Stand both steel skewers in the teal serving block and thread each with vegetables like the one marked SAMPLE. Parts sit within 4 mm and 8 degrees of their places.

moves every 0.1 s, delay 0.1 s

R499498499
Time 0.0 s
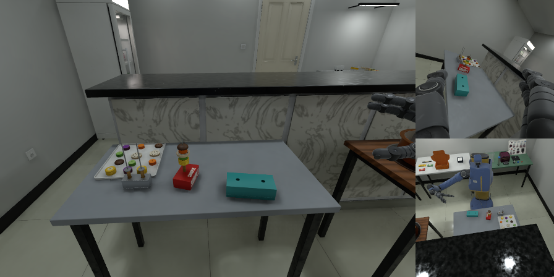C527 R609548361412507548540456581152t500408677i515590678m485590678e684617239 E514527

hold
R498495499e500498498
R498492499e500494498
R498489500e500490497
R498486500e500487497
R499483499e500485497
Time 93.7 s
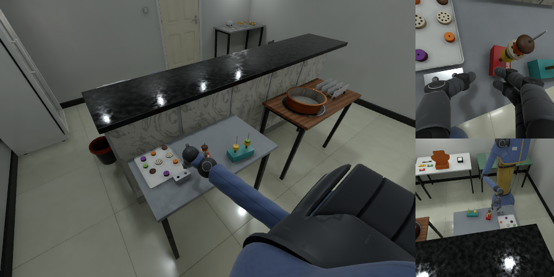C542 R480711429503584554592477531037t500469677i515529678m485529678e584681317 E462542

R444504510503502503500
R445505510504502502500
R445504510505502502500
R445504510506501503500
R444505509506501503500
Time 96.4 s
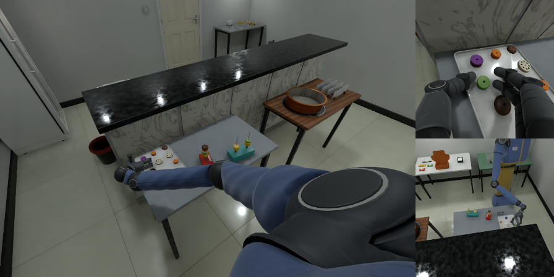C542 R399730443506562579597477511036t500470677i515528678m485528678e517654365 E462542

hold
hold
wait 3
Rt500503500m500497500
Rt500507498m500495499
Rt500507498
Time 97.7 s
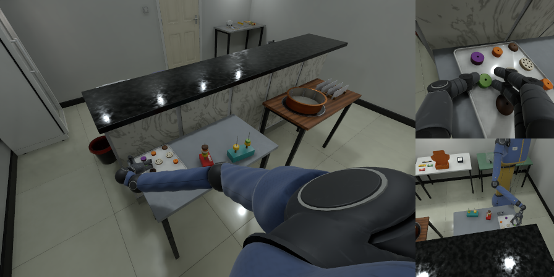C542 R399732443505561579597477511026t500479674i515528678m485525678e516656364 E462542

hold
Rt500503499
hold
hold
R500489498
R502480499
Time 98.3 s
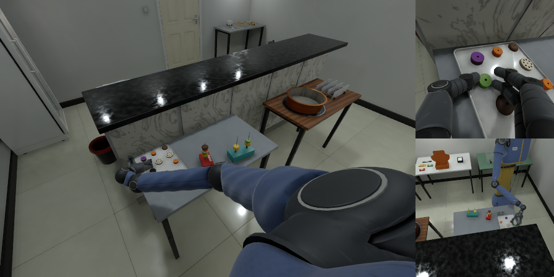C542 R399732443505561579597477511026t500479674i515528678m485525677e517655364 E462542

R510472503
R521470506
R534472512
R543476515501501499500
R547477516502501499500e544490514
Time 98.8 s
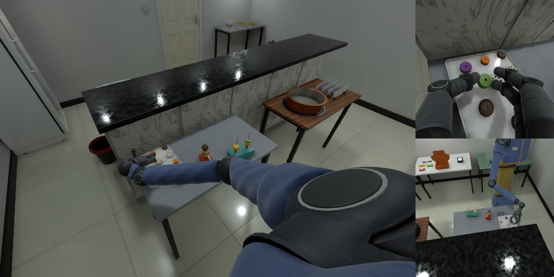C542 R409719446505562579597477512026t500479674i515528678m485525677e529652370 E462542

R547477516e546489512
R547477517502500500500e546492507
R547477516e544494503
R548478515501501499500
R547476516
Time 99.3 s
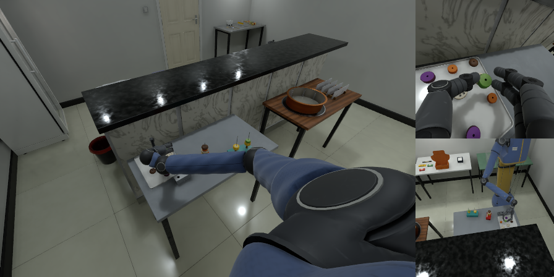C542 R435707455506560580597476511026t500479674i515528678m485525677e555646375 E462542

R547478516501500499500
R548477516
R548478515501501499500
R549479514e540500486
R550481512e540503482
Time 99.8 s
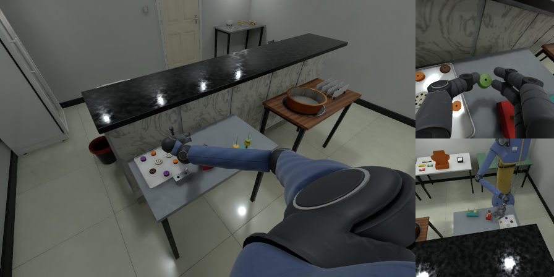C542 R461696465507559580596475510026t500479674i515528678m485525677e578644371 E462542

R551483511500500499500e538507476
R552486508e536509473
R553487506499501499500e534511470
R553489504e530513467
R553489504499501499500e526515465
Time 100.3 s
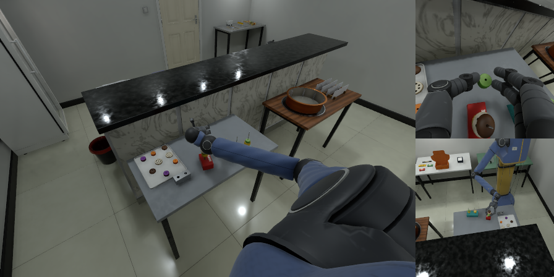C542 R490688471508560579596474510026t500479674i515528678m485525677e600647358 E462542

R553490504499501499500e521517464
R553490505499500499500e516518464
R553490504498501499500e510519464
R554489504498501498500
R554489504498501498500
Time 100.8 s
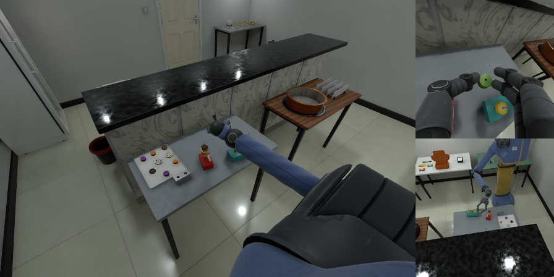C542 R520683475508563577596474511026t500479674i515528678m485525677e610658337 E462542

R553489504498501499500e495520472
R548491503498501499500
R541491503
R528494501499501499500
R517495500
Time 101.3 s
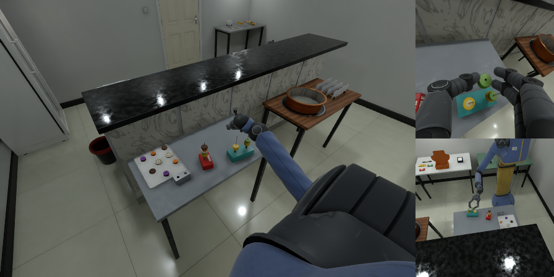C542 R547679477510566574596473512026t500479674i515528678m485525677e607669322 E462542

R509496500
R504497499
hold
hold
R500498499
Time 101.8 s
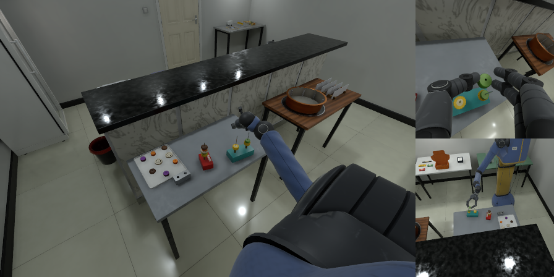C542 R553678478510567574595472511026t500479674i515528678m485525677e606670320 E462542

hold
hold
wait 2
R495500492501500500500e509495499
R489502485502500500500
R483503478503500500500
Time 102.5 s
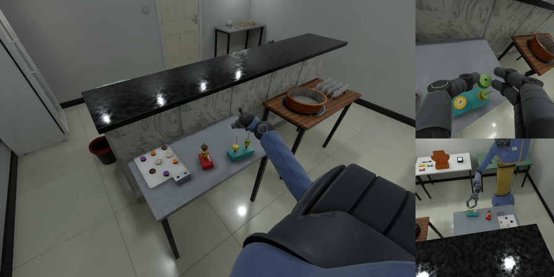C542 R551679476511566574595472511026t500479674i515528678m485525677e610668319 E462542

R480505473504500500500
R482506476e532479499
R488506484502499500500e522483502
R493506492e511492501
R496506495501500500500e503498499
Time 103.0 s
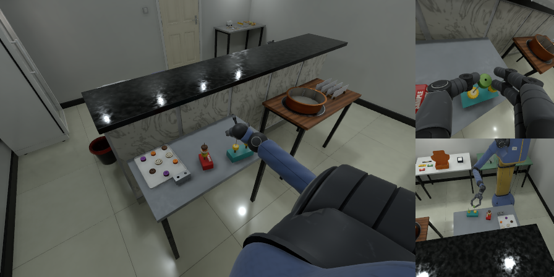C542 R543682466511562578595472510026t500479674i515528678m485525677e624659320 E462542

R498503498e499501498
R499502498e498503497
R500500498e498503498
Re498504498
hold
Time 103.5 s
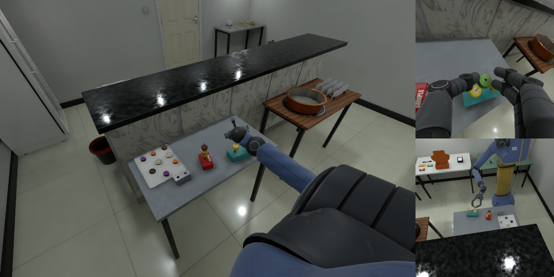C542 R543685465511562578595471509026t500479674i515528678m485525677e626657320 E462542

hold
hold
R500499499
R501500499
R501501499
R500502498
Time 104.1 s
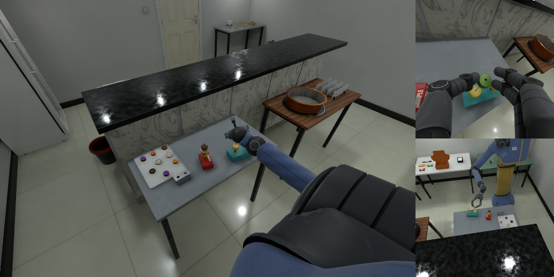C542 R543685465511562578595471509026t500479674i515528678m485525677e626657320 E462542

R500501498e499501499
R500501498e499501499
R500501499e498502499
R500498498
hold
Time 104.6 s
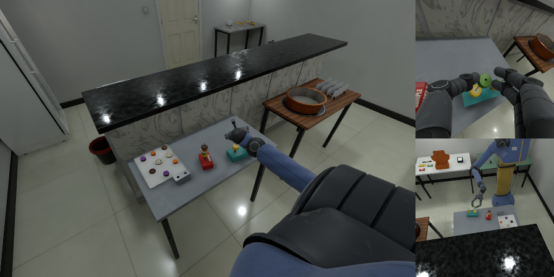C542 R543687465511562578595471509026t500479674i515528678m485525677e626656320 E462542

hold
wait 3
R499498499
R499499499
R500501499
hold
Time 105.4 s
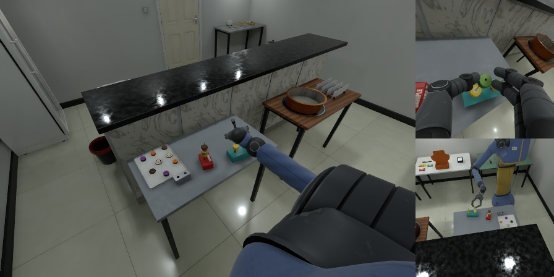C542 R543686465511562578595471509026t500479674i515528678m485525677e626656320 E462542

hold
R499499498
R499506498
R500514499
R500522499e501499500
